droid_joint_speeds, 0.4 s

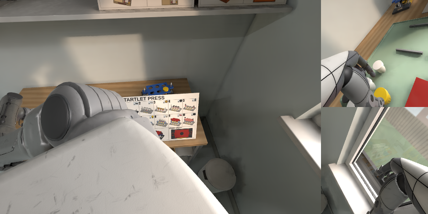R joints 90 74 -41 103 -95 101 -132, 543 -240 679, 0 0 -100, 100 0 0, 104, tips 9 -10 133, 25 112 135, 7 113 135, -11 113 131. L joints -53 31 66 58 99 -64 -73, -223 769 88, 1 0 -100, -85 -52 -1, 34, tips 13 -16 134, 16 -86 136, 7 -47 80, -11 -43 71. Torso joints 898. Base. Head 58 53. Camera 90 64 789, 32 51 -80, 84 -54 0

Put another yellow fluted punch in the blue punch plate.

[0.00, 0.00, 0.00, 0.00, 0.00, 0.00, 0.00, 0.00, 0.000, 0.000, 0.000, 0.000, 0.000, 0.000, 0.000, 0.000, 0.000, 0.000, 0.000, 0.000, 0.04, 0.03, 0.04, -0.18, 0.02, 0.00, -0.09, 0.67, 0.000, 0.000, 0.000, 0.000, 0.000, 0.000, 0.000, 0.000, 0.000, 0.000, 0.000, 0.000, 0.000, 0.000, 0.000, 0.000, 0.00, 0.00]
